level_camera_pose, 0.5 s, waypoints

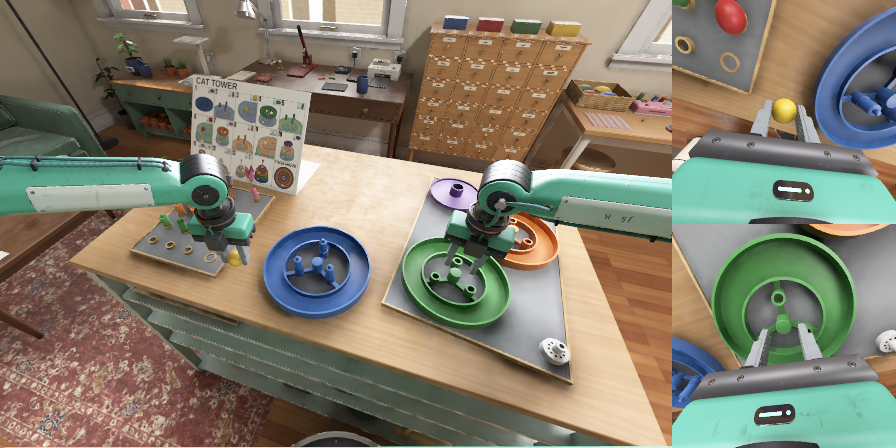R 272 486 356, -1 100 1, 90 1 -44, 42. L -222 484 372, -1 100 1, 99 1 -11, 34. Base. Camera 559, 0 71 70, 100 0 0
R568621339499600501590501456042 L445621343499600501599501489034 B500500500

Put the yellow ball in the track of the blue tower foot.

R568622339 L475619327499600501596501473028
